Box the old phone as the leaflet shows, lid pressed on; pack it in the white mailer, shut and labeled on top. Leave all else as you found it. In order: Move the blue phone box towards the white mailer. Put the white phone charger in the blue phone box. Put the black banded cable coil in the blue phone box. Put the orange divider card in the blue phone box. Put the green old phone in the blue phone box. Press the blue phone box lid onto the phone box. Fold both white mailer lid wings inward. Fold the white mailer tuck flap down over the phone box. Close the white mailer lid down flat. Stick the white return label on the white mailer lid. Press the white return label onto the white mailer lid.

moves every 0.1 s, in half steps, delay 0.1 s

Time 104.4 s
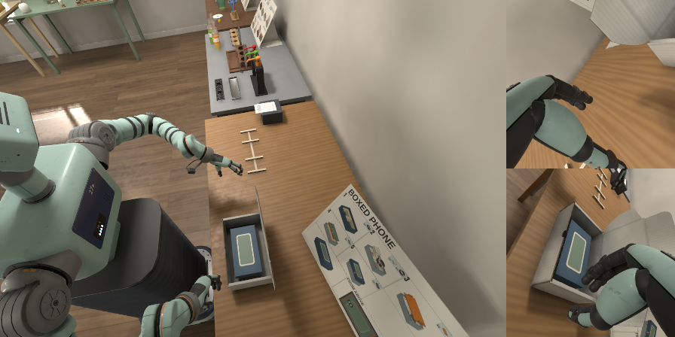C552 R459680280521597490528504596029t513519604i518560605m504560605e406676217 L462696394521598498403521510078t512506605i518416606m504415605e375666448

hold
hold
hold
hold
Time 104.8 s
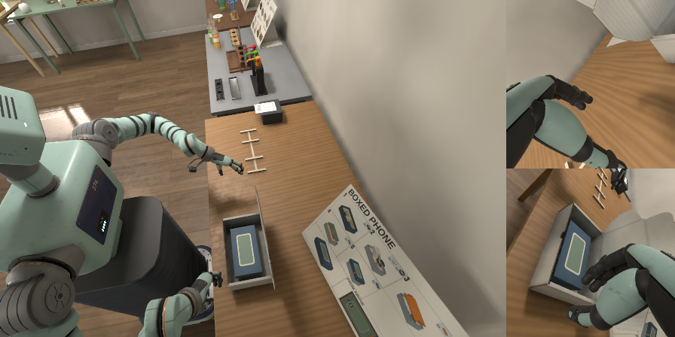C552 R459680280521597490528504596029t513519604i518560605m504560605e406676217 L462696395521598498403521510078t512506605i518416606m504415605e376666448

hold
hold
R524486508500478500500 L506482492504518498500t500495500i500502500m500505500
R552476513500456500500 L512466482508538498500t500489500i500508500m500511500
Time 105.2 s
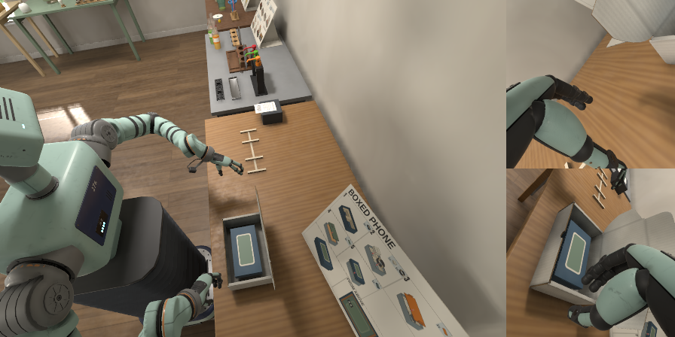C552 R460680281521597490526504597029t513519604i518560605m504560605e409675217 L462696395521598498403521512078t512506605i518416606m504415605e377665449

R572470517500442502500e591464526 L520456476510552498500t500489500i500509499m500512500
R582464520500432500500e603456540 L523450472510562498500t500490500i500509499m500512500
R586460522500428500500e605444548 L523446470512566498500t500490500i500509500m500512500
R586460522500426500500e603434556 L523446470512566498500t500489500i500512500m500512500
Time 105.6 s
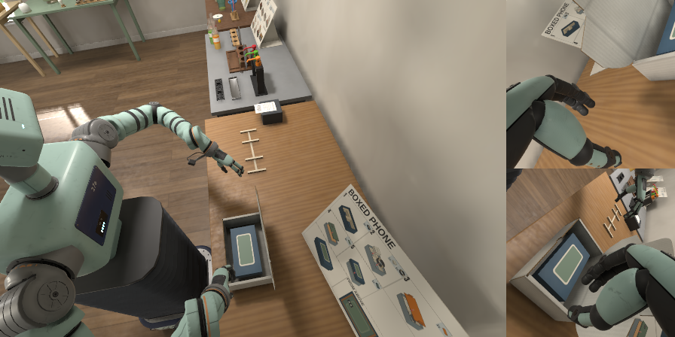C552 R477674285522598501479504598029t513519604i518560605m504560605e430665225 L467687389522598497417520552053t513494605i518427605m504429605e387651453

R586466520500428498500e597430566 L523448470512566498500t500490500i500512500m500505500e558456495
R584474518500432498500e587426572 L523450468512566498500t500496500i500504500m500505500
R568482513498446498500e567434567 L525454466510566496500t500497500i500504500
R548492507498462498500e545448551 L527460463510566496500m500502500
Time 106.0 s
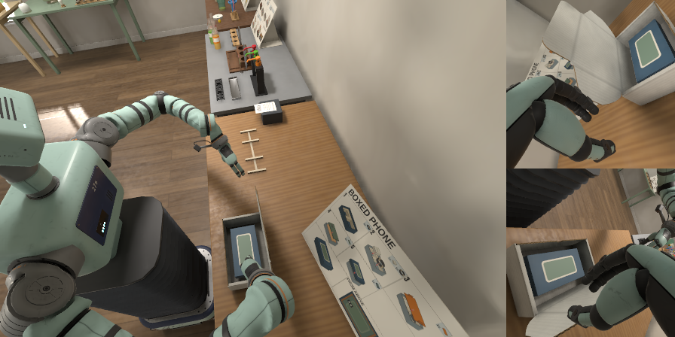C552 R496667290518598512432504574029t513519604i518560605m504560605e449649239 L473676382522598496452514587034t513484605i517437606m504438606e400643451

R524496502500482498500 L527464459512564498500t501494499i500506499m500503499
L529470457512564498500t500498500i500502500m500501500
L531474455512566496500
R496498498498500500500 L533480453512564496500i500498500
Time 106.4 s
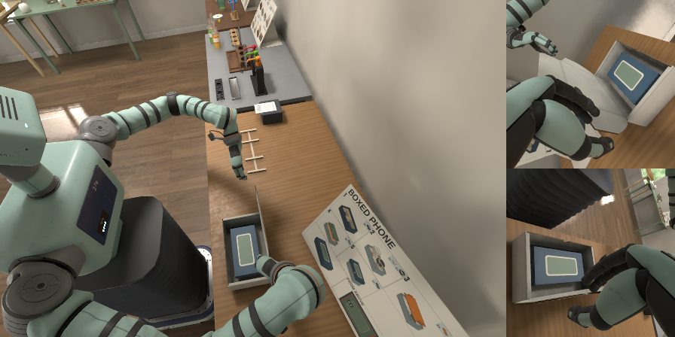C552 R501667290517598514424504565029t513519604i518560605m504560605e452646242 L480670374521598493500507600027t513481605i517441605m504440605e417640439

L533484455512560498500i500499500
R498498500500500500500 L531488459512556498500
L523492468510544496500
L516494478506530496500
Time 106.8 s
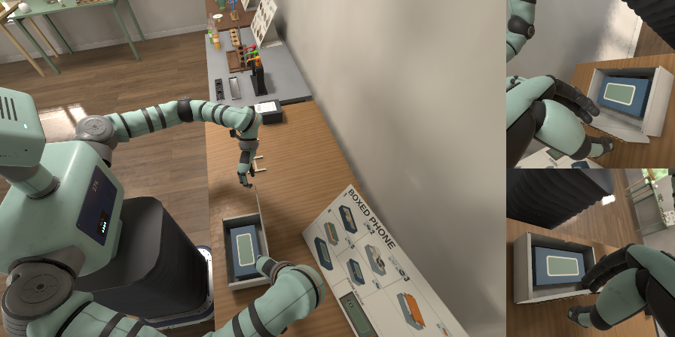C552 R501667290517598513424504564029t513519604i518560605m504560605e452646242 L488667363520598492546498589029t513482605i518440605m504440605e431635423

L506496490504514498500
hold
L496498502500500500500
hold
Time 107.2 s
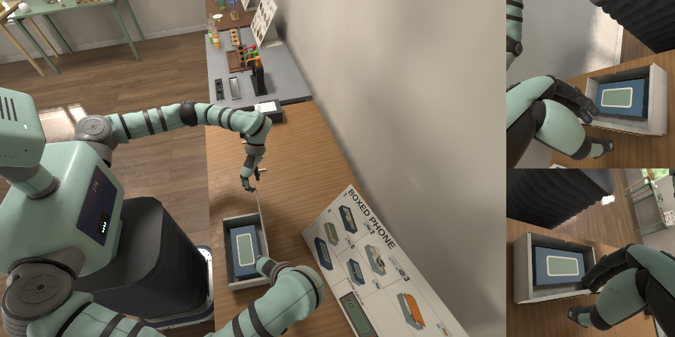C552 R501667290517598513424504564029t513519604i518560605m504560605e452646242 L489667362520598492552496585029t513482605i518440605m504440605e433634420

hold
hold
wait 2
L496496502
hold
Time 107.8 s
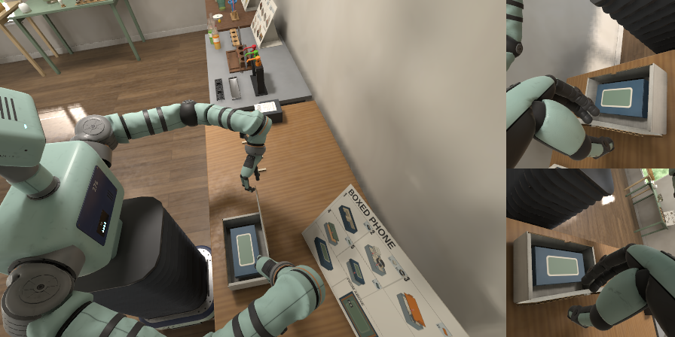C552 R501667290517598513424504564029t513519604i518560605m504560605e452646242 L489667362520598492552496585029t513482605i518440605m504440605e433635420

hold
hold
R496512502 L496512502
R496526504 L496528502
R496530504 L494532502
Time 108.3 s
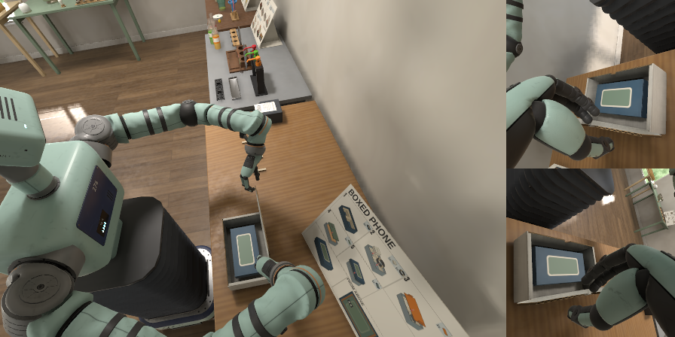C552 R500669290517598513424504564029t513519604i518560605m504560605e451648242 L489669362520598492552496585029t513482605i518440605m504440605e433637420

R496530502 L496530504
R496530500 L496530502
R496528500 L496528500
R496524500 L496524500
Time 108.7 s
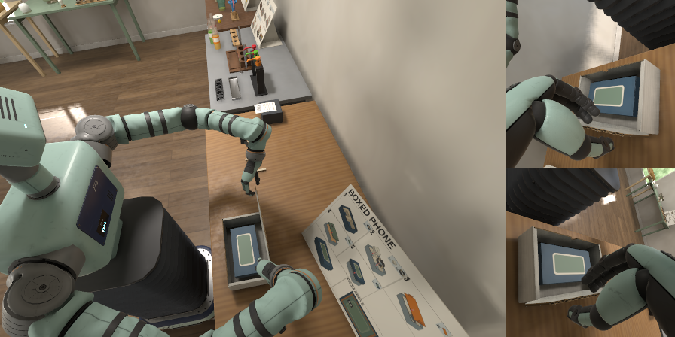C552 R500677291517598513424504564029t513519604i518560605m504560605e450652243 L488677363520598492552496585029t513482605i518440605m504440605e432641420

R496520500500502500500 L496520500500498500500
R496510500504512500500 L496510500496486498500
R492502500508526500500 L492502498492474498500
R486496502512540502500 L488498496490460498500
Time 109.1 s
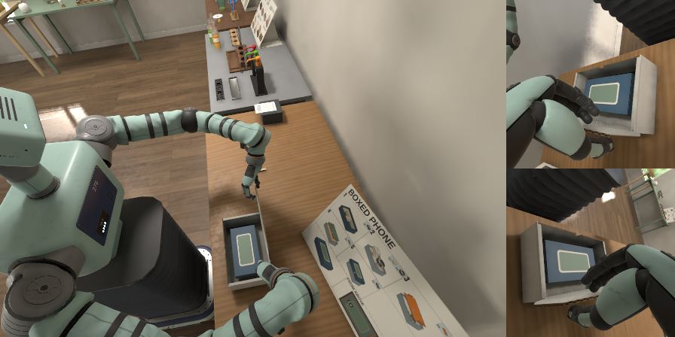C552 R500681291517597514428503569029t513519604i518560605m504560605e447657242 L488681363521597492546498589029t513482605i518440605m504440605e429644423

R482496502514550502500e462552483 L484498496486450496500
R482496502514554502500e456556487 L484496494484446496500
R482498504516554504500 L484496490484446496500
R482498508516550504500 L486498488484450496500t502499499
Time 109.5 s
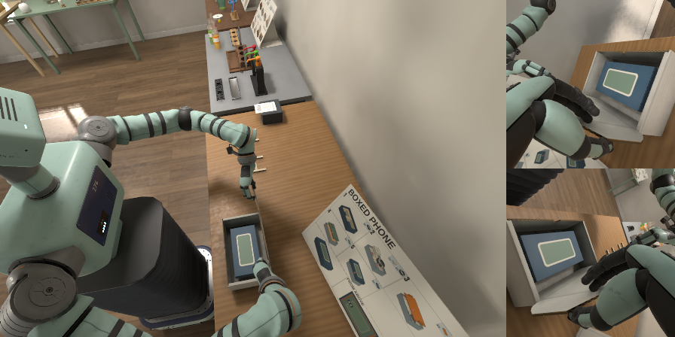C552 R497681291522596517463492593031t511517604i518560605m504560605e437669238 L485681361527596491505508600031t511483605i518440605m504439606e420650432

R482498510514544502500t502502500 L488498486486456498500t503498499
R482498516510530502500t503504500 L490496480490470498500t504497499m499500499
R484496520504514500500 L492496476494484498500t504496499
R486496522502504500500t504506500 L494496476t504495500
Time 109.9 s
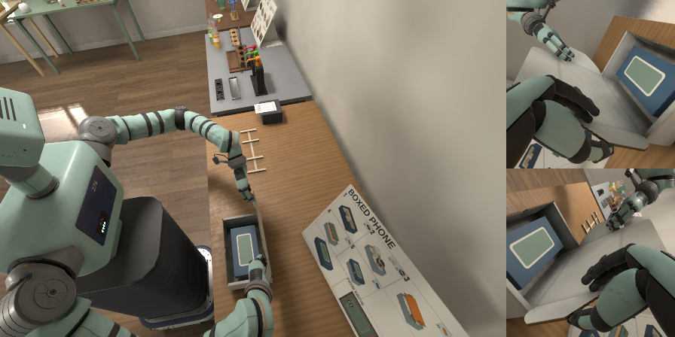C552 R494681294526595518486485598032t511515605i518560605m504560605e430675237 L483681358530595491482515597032t511485604i518440605m504440605e416653434

R486496520 L494496480t502495500i500503500m500501500
R490498514500500500500t504507500m499501500 L494496486t501490499i500506499m500503500
Lt502484497i500509498m500504499
Rt503509499 Lt502485497
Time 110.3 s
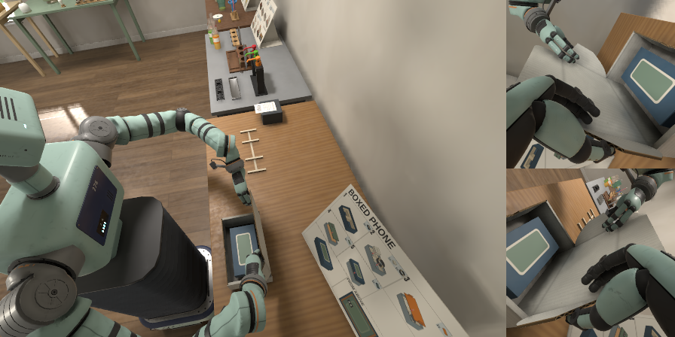C552 R492681297526595518487485598032t512515605i518560605m503559605e430676238 L483681354530595491481516597028t511484604i517444605m504442605e417653433

L498498498t502489498i500503499m500502500
Rt503509499m500501501 Lt502495499i500499500
Lt502497500i500497501m500500501
Rt503509499 Lt502498500
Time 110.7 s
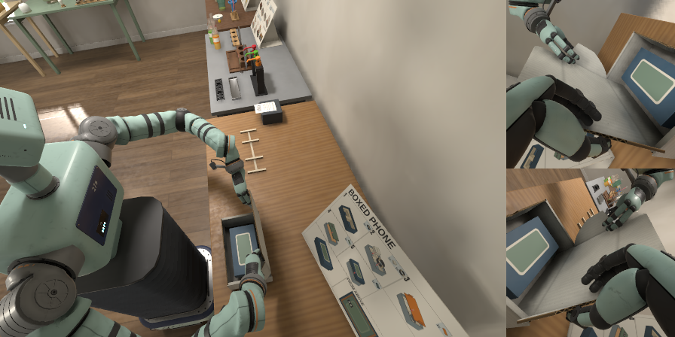C552 R492681297526595518487485598030t513517605i518560605m503560605e430676238 L483681354530595491481516597021t511480604i518447604m504444604e417653433

Rt502508498 Lt502498500i500497501m500499500
Rm500501500 Lt502498500
Lt502498500
Lt502499500
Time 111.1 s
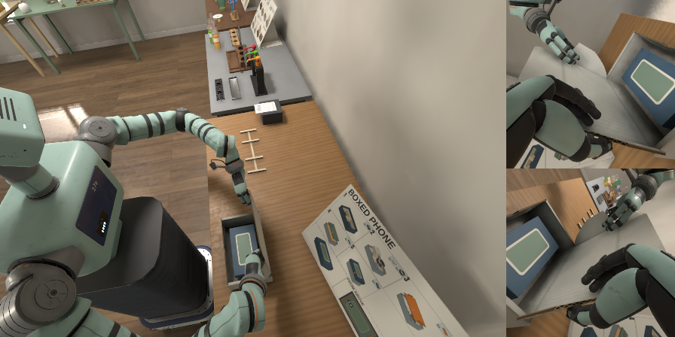C552 R492681297526595518487485598029t514519604i518560605m503560606e430676238 L483681354530595491481516597024t511481604i518445605m504444604e417653433

Rt501507499 Li500499500m500498501
Rt501506499m500499500
R494496510t500501500i500495500m500495500 L494498496t502494499i500502499m499500500
R490496520500496500500t499500500e506504516 L492498490500498500500t502489498i500505499m500502500
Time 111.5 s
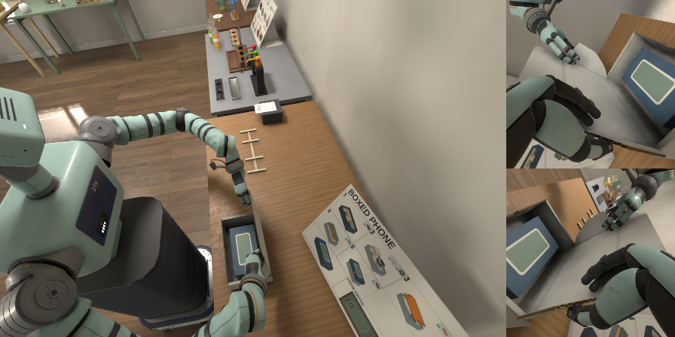C552 R492681297526595518487484598028t513518604i518559605m503559605e430676238 L482680354531595491481516597026t511483604i518444605m504444605e417653433

R490494524m500495500e508504520 L492498486t503485497i500507498m500503499
R492496522498496500500t500503500i500495500m500494500 L496498484
R494498516t501504500i500495500m500495500 L498498486t503485497i500505499m500503499
R494498510500498500500t501504500i500495500m500494500 L500498488t502487497
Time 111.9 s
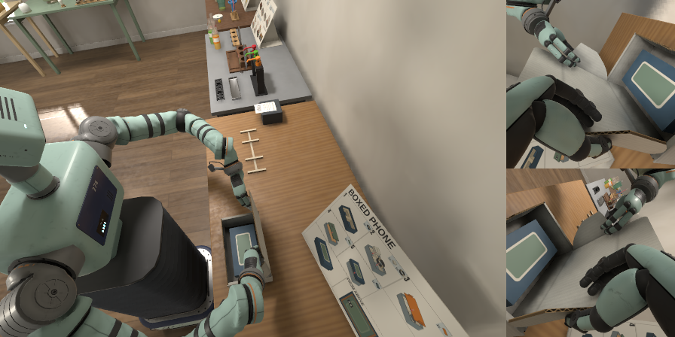C552 R491680301526595518486485598029t511511605i518553605m503552606e431677241 L482681351531595491480516597015t512476604i518451603m504447604e418653432

Ri500495500m500494500 L498496492500500500500i500503500m500503500
Ri500495500m500494500 Lt501490497
Ri500495500m500494500 Li500502500m500503500
R498496500500500500500i500494500m500495500 L498496500t501491498i500502500
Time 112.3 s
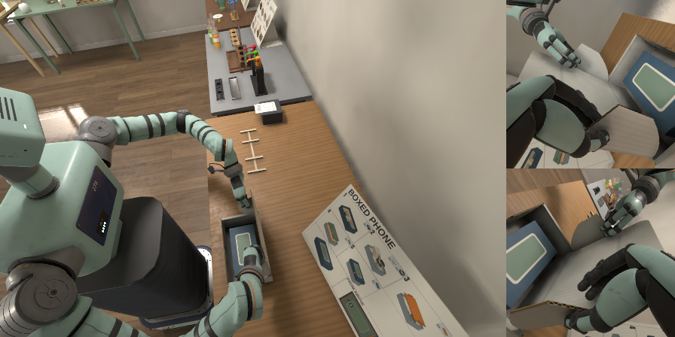C552 R491680302526595518486485598023t511511605i518547606m503545606e431677241 L482681351530595491479516597008t513472603i518454603m504450604e418653431

Rt501506499i500496500m500499499 Lt501491498i500502500m500502500
Rt502510499i500498499m500499499 Lt501491498i500502500m500502500
Rm500500499 Lt501491498i500502500m500502500
R496498502 Lt500491497i500503499m500502499
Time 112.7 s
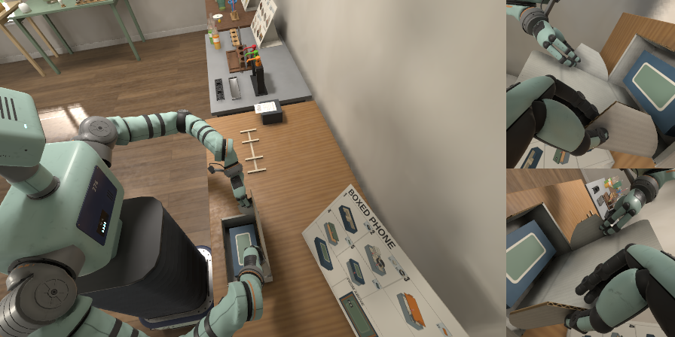C552 R491680301526595518487485598018t512512605i518543605m503543605e430677241 L482681351530595491479516597003t514470603i518456603m504452604e418653432

Rt502513498i499498498m500499499 Lt500491497m500502500
Rt502517497i499495497m500497498 L496496498t500490497i500503499m500502500
R492500502500496498500t502517497 L496496496
R490502502t501516497i500495499m500496499 L494496492502502498500t501490497
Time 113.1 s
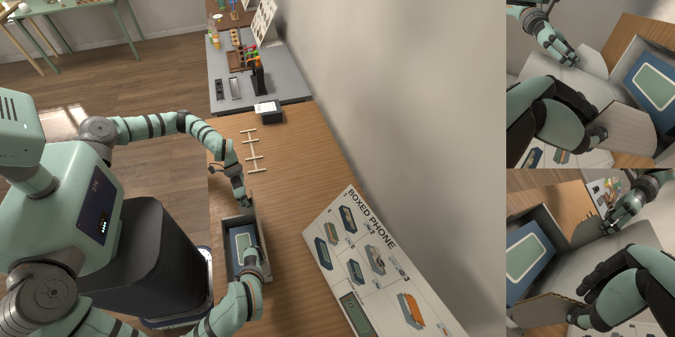C552 R491680301526595518486485598010t513518604i517540603m503542604e430677241 L482681351530595491479516597001t513469603i518457603m504454604e418653432

R492500504500496498500t501513497i500496500 Lt501490497i499504499m500502500
Rt501511497i500496500m501497500
Rt501511497i499496499m501497500 Lt501489497
Ri499496499m500497500 Lt501488496i500504499
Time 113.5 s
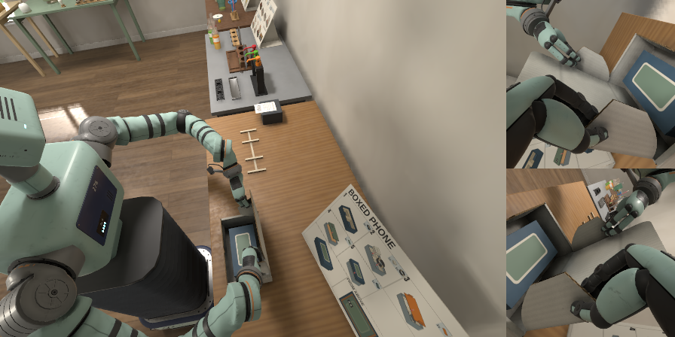C552 R490681301527594519485485598000t513524603i517537603m504538603e429678241 L481681350531595492480515597000t513469604i517457604m504456604e419653431

Rt501512497i499495498m500497500 Li500505499m500501500
Rm500497500
R494498502t501513497i500494497 L494498498500500498500i500505498
R486502500500498492500 L486502500502500492500
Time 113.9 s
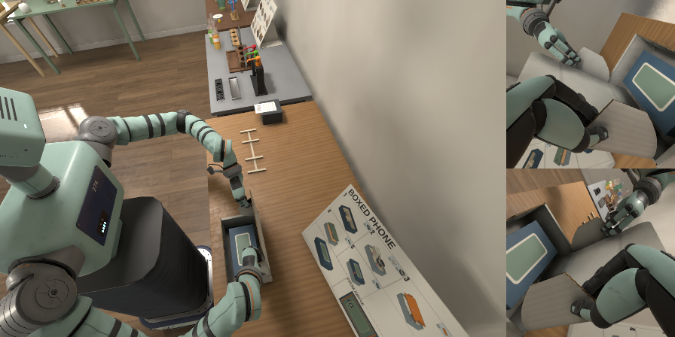C552 R490681301527594519485485598000t513524604i516536603m504536604e429678241 L481681350531595492480515597000t513469604i517457604m504457604e418654432

R478504500502498486500 L476506502504502486500
R472506501504498484500m500498499 L472508499504502484500
R472508499504498482500 L474510494504500484500
R472510499504498482500t501514496 L474512494504500482500t502488496
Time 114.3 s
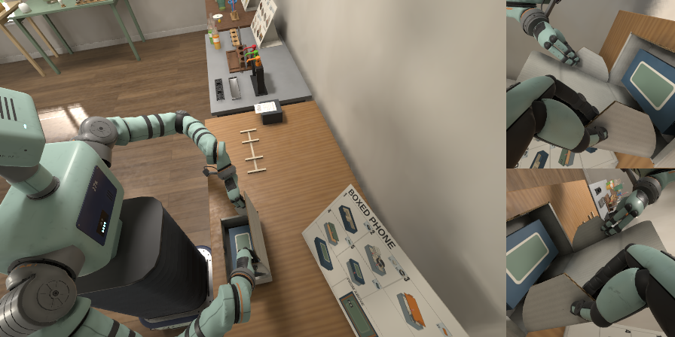C552 R486682301536591521483484597000t512524604i515536603m504535604e422684240 L477682350541591493481516597000t513469604i518457604m504457604e414658434

R472514499504498480500 L472514495506502480500
R468518499504498478500e442538519 L470518493506502478500
R466522499504498476500 L468522493506500476500
R468526499506498476500 L468526493506500474500
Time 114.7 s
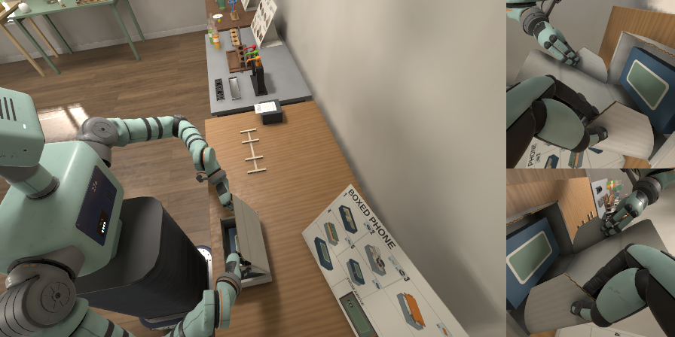C552 R480685300550583523481484597000t512524604i515536603m504535604e409691243 L472685349555584496484516597000t513469604i518457604m504457604e406665434

R470528499506498474500 L470528493506502474500
R472530497504498474500 L472532495506502474500i499505498
R474532496504498474500 L474534496506500474500
R478534494504498476500 L476534500506500476500
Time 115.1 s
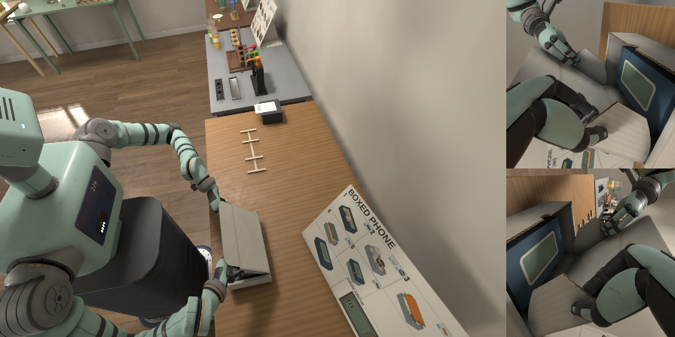C552 R474692299567570526478485596000t512525604i515536603m504535604e392698249 L465692348572570498487516598000t513468604i517457604m504457604e395676433

R482532492504498476500 L480532502506500478500i500506497
R486530494504498480500e448506509 L486530502506500480500
R490524496502498486500e464500497 L490524502506500484500
R496512498502498492500e482500496 L494514500
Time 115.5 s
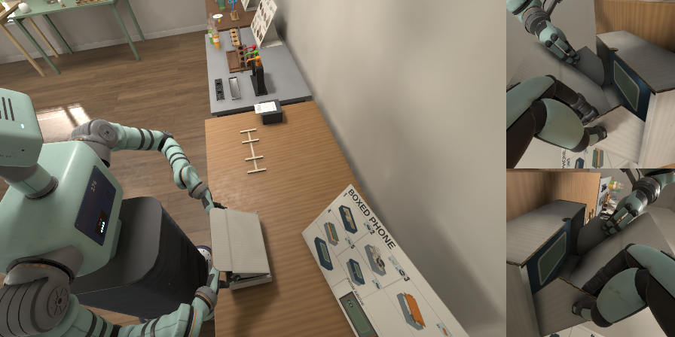C552 R471697297576559528476486596000t511525604i515536603m504536605e380699251 L462697349581559500489515598000t512468604i517457604m504455604e385682431

hold
R500500502
Lt504490496m500503498
Rt502509498i501495498
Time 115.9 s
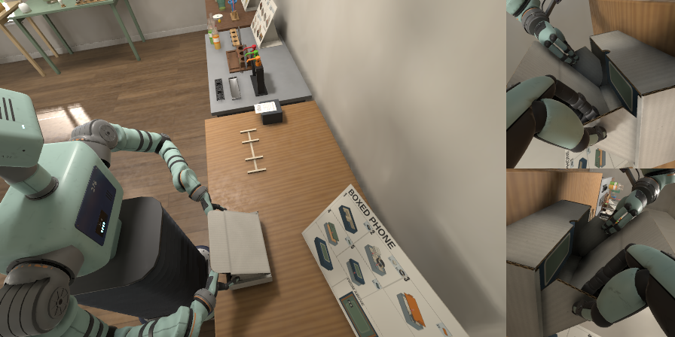C552 R471698297577557528475486596000t511525604i515536603m504537605e379699251 L462698349582557501490514598000t512468604i517457604m504455604e384683431

Rt501503500i500499500m500499500e502498492
R498496502t500499500i500501500m500501500e502496484
R496496500t500499500i500502500m500502500e502494480 L500498500
R490492496t500499499i499505501m500503500e498494478
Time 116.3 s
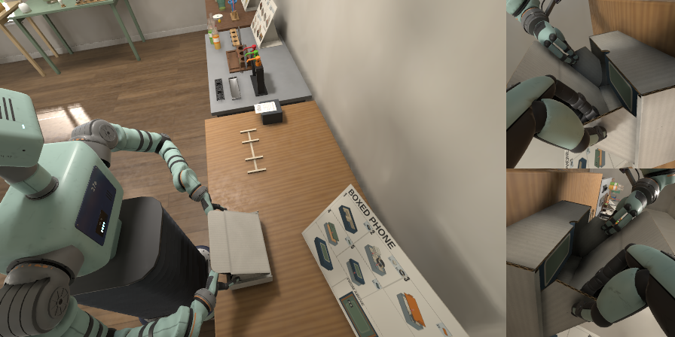C552 R471698297577557529475486596001t511523604i515536603m503537605e379699248 L462698349582558501490514599000t512468603i517457604m504455604e384682431

R476480488t500499499i499505500m500503500
R464468475500504502500t501495499i498514501m500510500
R467466449504512508500t501490500i499523500m500516500
R483468428510522514500t502486501i501525500m500524500
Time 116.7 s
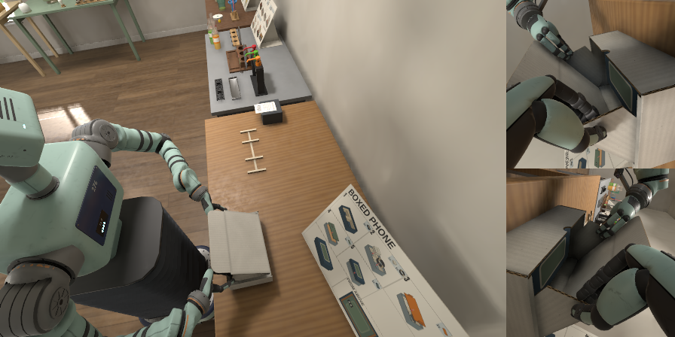C552 R466694293577558527477486596011t511520603i514543603m503544605e374696241 L462698349582558501490514599000t513468603i518457604m504455604e384682431

R503462426516534522500t501485501i502523501m500522500e488490476 Lt504492498i500505499m500502500
R521456440519544528500t501490501m500517500e512496490 Lt504493498i500504499
R536446473521550530500t501496500i502507501e544502501 Lt505492497i499505498
R546438501521552532500t501501500i502502501m500503500e574506515 Lt504490497m500503499
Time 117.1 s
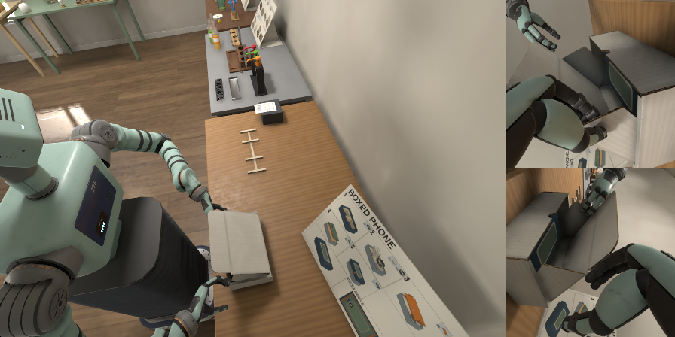C552 R467686278571569514508472596051t512505605i516568605m503569605e376695238 L462698349582558501490514599000t513468604i518457604m504455605e384682431

R550434517521552532500t500504500e598506524 Lt504489496i499506497
R548434523521552530500e611500530
R545436531523552532500e617492540 Li500507497
R539440543523550532500e619484554
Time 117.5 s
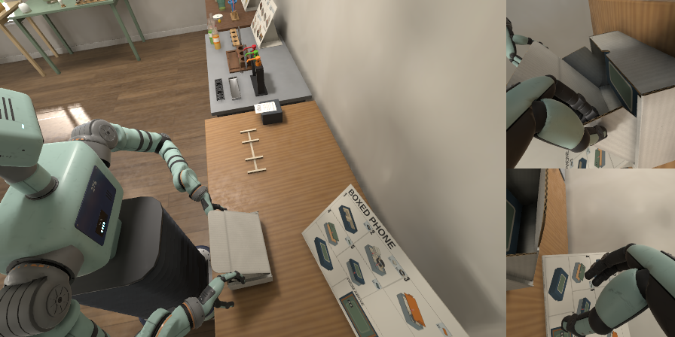C552 R478673282556583501550465579049t513508605i518569605m503570605e400695244 L462698349582558501490514599000t513468603i517457604m503455605e384682431

R527452562523550532500t500501500e607480578
R513464578521548530500e588480594
R496478592516540524500e565478575
R482492598512532518500e547478551
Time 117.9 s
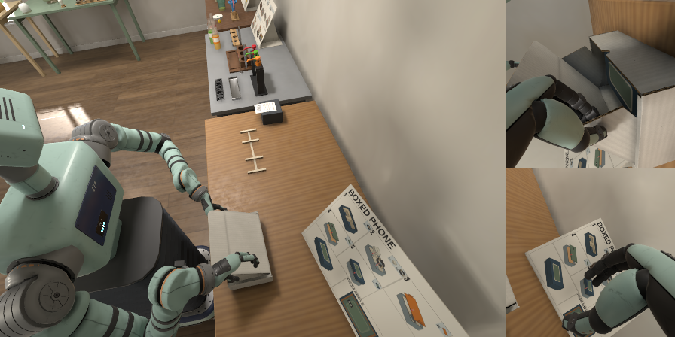C552 R483664296535594499582470550049t513509605i518569605m503570605e420690261 L462698349582558501490514599000t513468603i517457604m503455605e384682431

R474502597512526516500e537480543
R472506595512524516500e531480547
R474508595510522514500e527480554
R476508588510520512500e519482558
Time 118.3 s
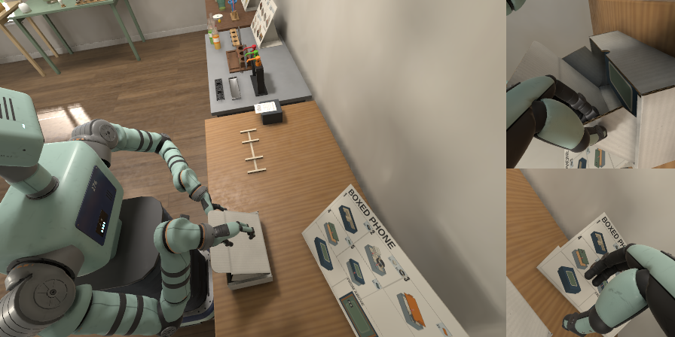C552 R477665318524597500593477529048t513509605i518569605m503570605e427686272 L462698349582558501490514599000t513468603i517457604m503455605e384682431

R479506568508516510500e505490554
R485502544506510508500e495496544
R492498520
R496498504
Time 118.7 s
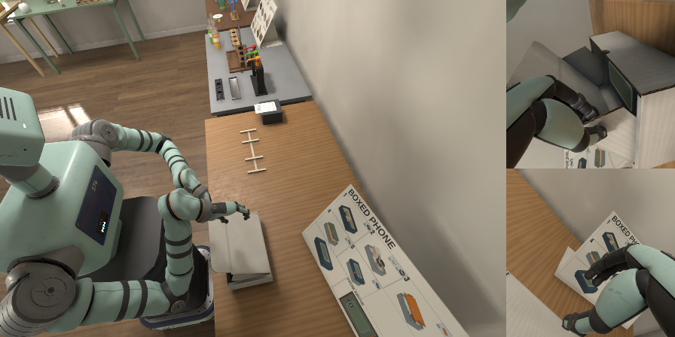C552 R474667331517598503597482519048t513509605i518569605m503570605e428684282 L462698349582558501490514598000t513467603i518457604m503455605e384682431

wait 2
Lt505490497m500504498
hold
R500498498
hold
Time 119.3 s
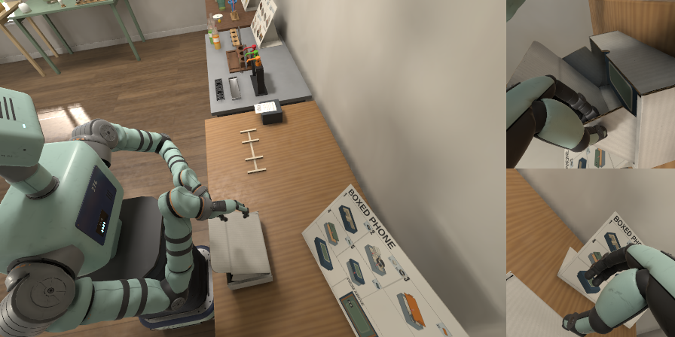C552 R474667332517598503597482519048t513509605i518569605m503570605e428684281 L462698349582558501490514599000t513468604i518457604m503455605e384682431

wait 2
Lt502495498i500503498m500502499
L498496500t500501500i500499500m500499500
L496496498
L492494498t500502500i500499500m500498500
L476482496t500502500i500498500m500498500
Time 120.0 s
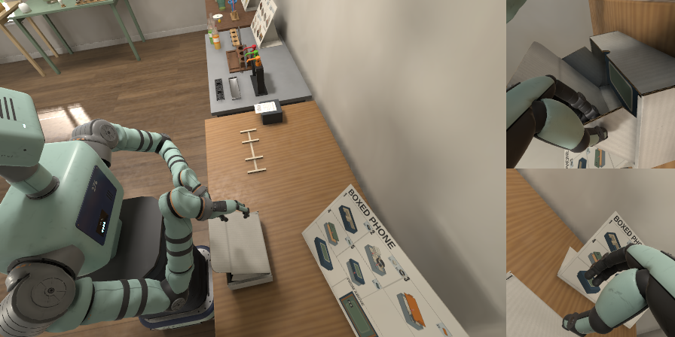C552 R474667332517598503597482519048t513509605i518569605m503570605e428684281 L461698349582558501490514598002t513469604i518455604m503454605e384682431

L460472495496498500500t500503500i500497500m500497500
L458476499480490508500t500505500i500493500m500494500
L468486507462480519500i500493501
L478496512452476523500
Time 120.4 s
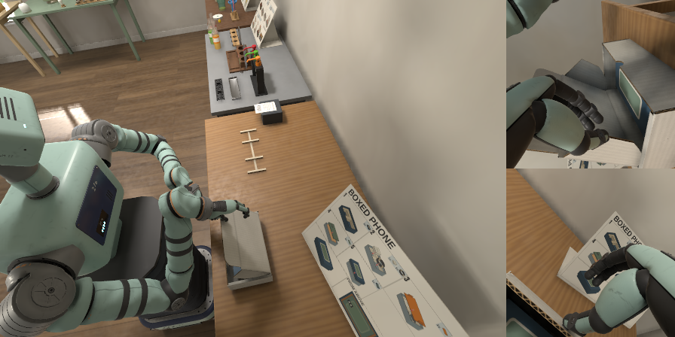C552 R474667332517598503597482519048t513509605i518569605m503570605e428684281 L454694349577563498481527594012t513473604i518450604m503449605e375686430

L486502516448474525500t500501501
L490504518446474525500
L490506518446474525500i500499500
L492506516446474525500m501499500
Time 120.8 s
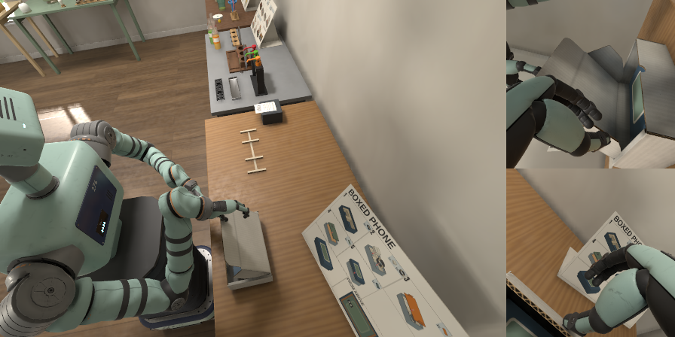C552 R474667332517598503597482519048t513509605i518569605m503570605e428684281 L451696353565574484456554571015t513475605i518447605m503447605e360690425

L494506512446472525500
L498506510448472525500
L500506508448474525500
L502506506446474523500
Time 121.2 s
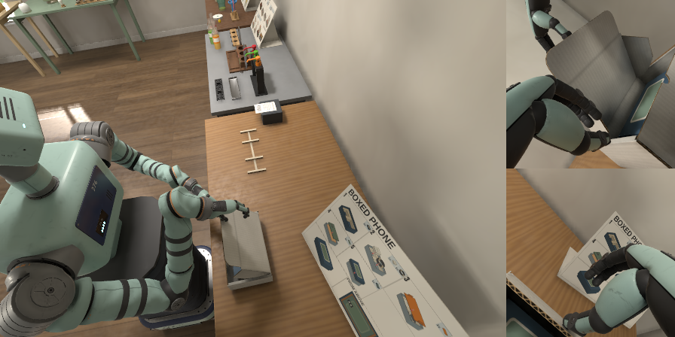C552 R474667332517598503597482519048t513509605i518569605m503570605e428684281 L450697355555576465432565535016t513475605i518446605m504446605e349694415

L506506504446474523500
L506506502448474525500
L506506500448474525500
L506508500446474525500
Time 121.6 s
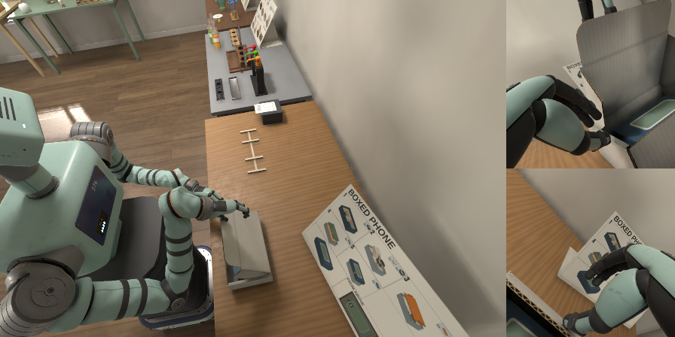C552 R474667332517598503597482519048t513509605i518569605m503570605e428684281 L452699355550568446417556494016t513475605i518446605m504446605e343697400

L508506500446474525500e489506442
L508506500448474527500e495502460
L506508500448474525500e495502464
L504508500448474525500e495500466
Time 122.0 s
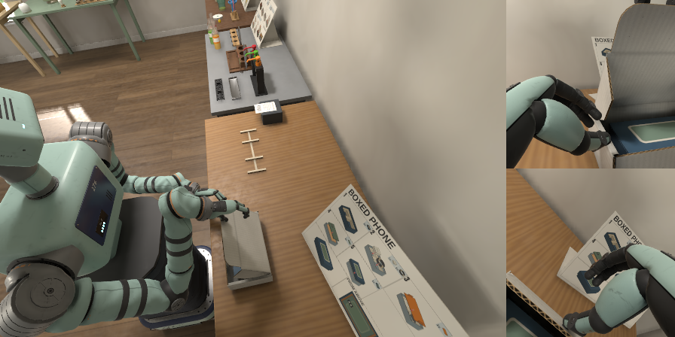C552 R474667331517598503597482519048t513509605i518569605m503570605e428684281 L454701355550552431413529460016t513475605i518446605m504446605e341698390

L504506498450476523500e497500470
R498496498 L504504498460480519500e500500478
L502502498474486512500e502500486
L500500500488494506500
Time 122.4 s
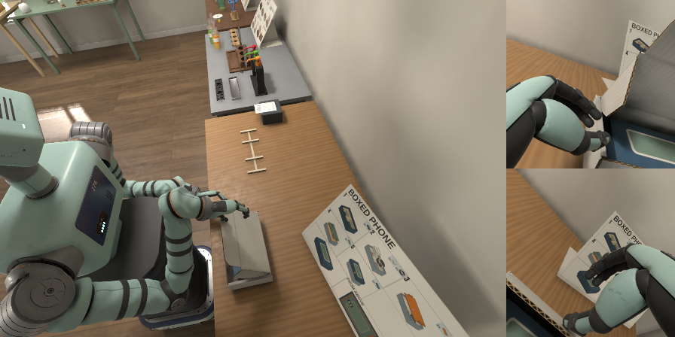C552 R474667331517598503597482519048t513509605i518569605m503570605e428684281 L455702355554538425418502442016t513475605i518446605m504446605e340698385

L498498500496498502500
hold
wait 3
L500496498
hold
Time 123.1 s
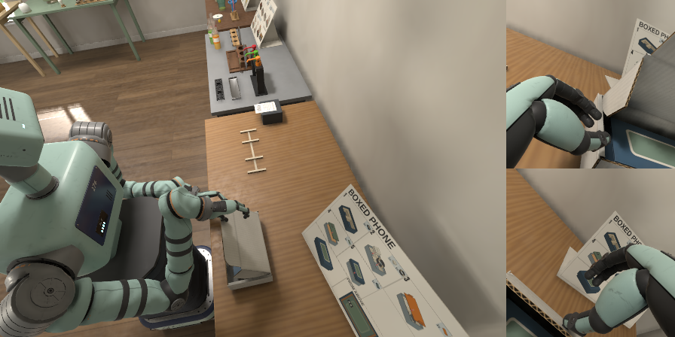C552 R474667331517598503597482519048t513509605i518569605m503570605e428684281 L455702355554537425419500442016t513475605i518446605m504446605e340698384

hold
hold
R496498498 L506500490t500494499i500504500m500504500e510504502
R494500498 L514502480e520506504
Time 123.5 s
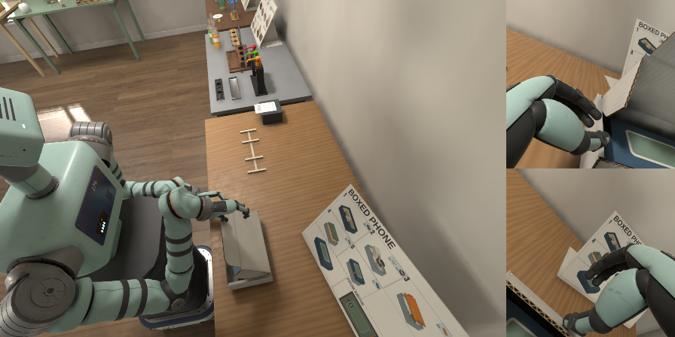C552 R474667331517598503597482519048t513509605i518569605m503570605e428684281 L456702354554537425419500442014t513474605i518447605m504447605e341698384

R494500500 L518504476i500504500m500504500e524506504
R494500500 L518504478t500496500i500504500m500504500e522504502
L512506484i500504500m500504500e516504500
R496500498 L506508490t500497500i500505500m500504500
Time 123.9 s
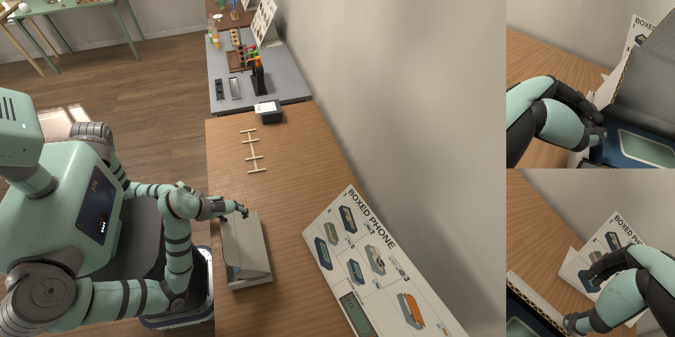C552 R473668331517598503597482519047t512510605i518569605m503570605e427685281 L459704349554537425419500442003t513468604i518452605m504452605e345699385

R494500498t500499500 L502512496t500496500i500505500m500504500
R494500498 L498510498t500496500i500505500m500504500
R486506498 L498506498t500498500i500503500m500501500
R478514496t500498500 Lt500496498i500504498m500502499
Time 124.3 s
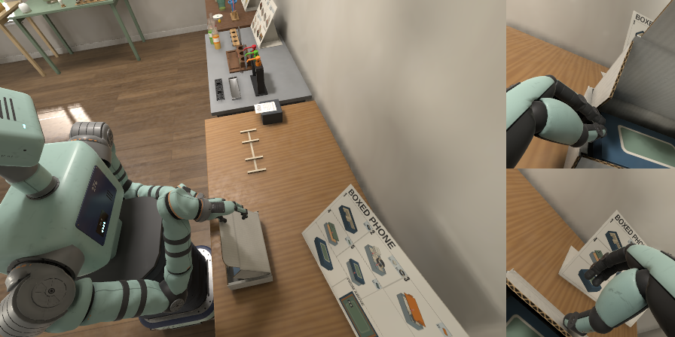C552 R472669331517598503597482519047t512510605i518569605m503570605e426686280 L460706349554537425419500442000t513465605i518456606m504456605e346699384

R472518495t501498500 L498500500t501490496i499507497m500503498
R472520493500498498500 Lt501491497m500503499
R474520492502500496500 Lt501497499i500503499m499501500
R478518494502500494500t500497500
